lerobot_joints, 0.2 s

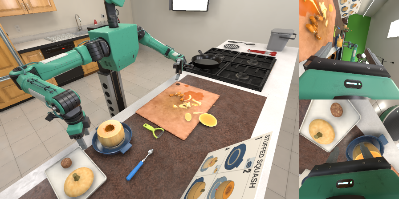R joints 103 96 -103 95 88 -89 -45, 424 -678 119, 1 -1 -100, -70 71 -1, 68. L joints 37 44 -50 112 124 -27 -155, 555 37 160, 24 -97 -1, 0 -1 100, 110. Torso joints 691. Base. Camera 905 -860 618, -45 67 -59, 85 52 -6
{"right_j1.pos": 102.8, "right_j2.pos": 96.0, "right_j3.pos": -102.6, "right_j4.pos": 95.1, "right_j5.pos": 88.2, "right_j6.pos": -89.4, "right_j7.pos": -45.1, "right_grip.pos": 62, "left_j1.pos": 37.3, "left_j2.pos": 43.8, "left_j3.pos": -49.9, "left_j4.pos": 111.8, "left_j5.pos": 123.6, "left_j6.pos": -26.8, "left_j7.pos": -155.1, "left_grip.pos": 100, "t1.pos": 690.7, "forward.pos": 0.0, "left.pos": 0.0, "turn_left.pos": 0.0}

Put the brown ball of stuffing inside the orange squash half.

{"right_j1.pos": 101.7, "right_j2.pos": 99.3, "right_j3.pos": -102.5, "right_j4.pos": 90.6, "right_j5.pos": 88.0, "right_j6.pos": -88.5, "right_j7.pos": -52.9, "right_grip.pos": 60, "left_j1.pos": 37.3, "left_j2.pos": 43.8, "left_j3.pos": -49.9, "left_j4.pos": 111.7, "left_j5.pos": 123.6, "left_j6.pos": -26.8, "left_j7.pos": -155.1, "left_grip.pos": 100, "t1.pos": 690.7, "forward.pos": 0.1, "left.pos": 0.1, "turn_left.pos": 0.0}
